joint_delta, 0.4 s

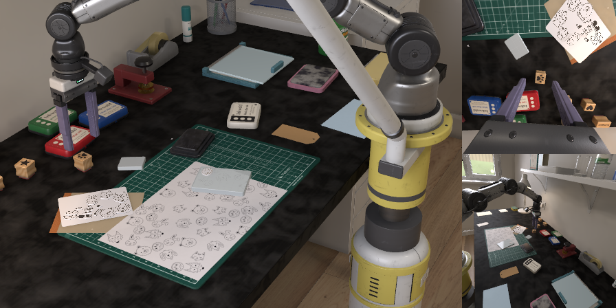R joints -27 59 9 48 0 64 35, 545 282 72, 0 0 -100, 13 99 0, 56. Camera -397 1226 814, 46 -72 -52, -85 -52 -3

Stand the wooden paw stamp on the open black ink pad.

R502507499495502499503500
